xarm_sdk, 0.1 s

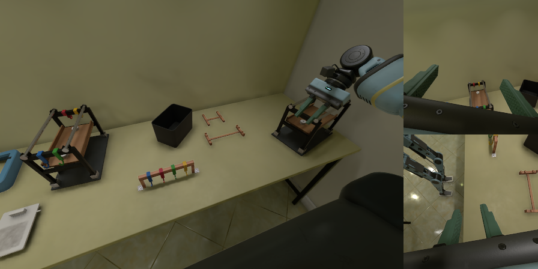R 451 -513 295, -7 59 -80, 98 18 5, 34. L 405 402 618, 99 -12 -7, -13 -92 -37, 110. Base. Head -20 44. Camera 158 -28 639, 68 -25 -70, -34 -94 0
right.set_servo_cartesian([451.2, -512.8, 294.9, 176.4, -36.5, 102.7])
right.set_gripper_position(261)
left.set_servo_cartesian([405.0, 402.1, 618.5, -100.5, -68.2, -87.1])
left.set_gripper_position(850)
base.move(0.0, 0.0, 0.0)
head.move(-20.0, 44.1)

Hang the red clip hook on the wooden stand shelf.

right.set_servo_cartesian([452.9, -508.1, 292.9, 176.4, -36.6, 102.7])
right.set_gripper_position(354)
left.set_servo_cartesian([405.3, 401.6, 618.5, -100.5, -68.2, -87.1])
base.move(0.1, -0.1, 0.0)
